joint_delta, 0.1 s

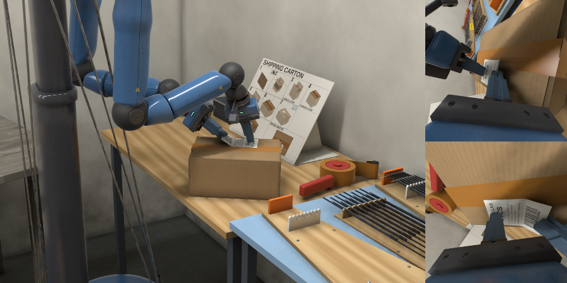R joints -3 -13 121 5 -88 -56, 428 -176 146, 35 11 -93, -82 51 -25, 0. L joints -46 -17 108 18 -32 82, 357 -125 148, 47 -73 -50, -46 28 -84, 0. Torso joints 746. Base. Camera -493 -1852 821, 40 85 -34, 90 -43 0

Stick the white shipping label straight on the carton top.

R500497490500512499500 L500499500500500501512 B500500500
